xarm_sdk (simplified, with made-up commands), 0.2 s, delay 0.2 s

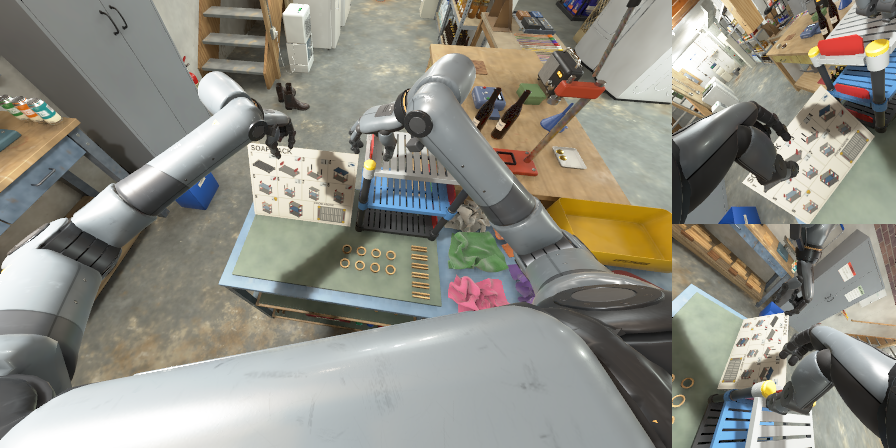R 541 -174 465, 17 -11 -98, 61 79 1, 58, tips 16 9 124, 27 84 125, 6 84 125, -13 40 66. L 652 49 413, 2 1 -100, -80 60 -1, 19, tips 17 -22 124, 26 -71 125, 6 -44 75, -13 -40 66. Base. Head -10 59. Camera 117 -11 856, 51 -9 -86, -17 -99 0
right.set_servo_cartesian([540.8, -173.7, 465.3, 179.1, 11.8, 142.2])
right.set_gripper_position(512)
right.move_thumb(16.2, 9.4, 123.7)
right.move_index(26.9, 83.8, 124.5)
right.move_middle(5.6, 83.7, 124.5)
right.move_ring(-13.1, 40.0, 66.4)
left.set_servo_cartesian([651.7, 49.3, 412.6, -179.4, 1.1, -127.1])
left.set_gripper_position(168)
left.move_thumb(17.1, -21.8, 123.9)
left.move_index(25.7, -70.8, 125.0)
left.move_middle(5.6, -43.6, 74.7)
left.move_ring(-13.1, -40.3, 66.4)
base.move(0.0, 0.0, 0.0)
head.move(-9.7, 58.9)

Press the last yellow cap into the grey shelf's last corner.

finish()
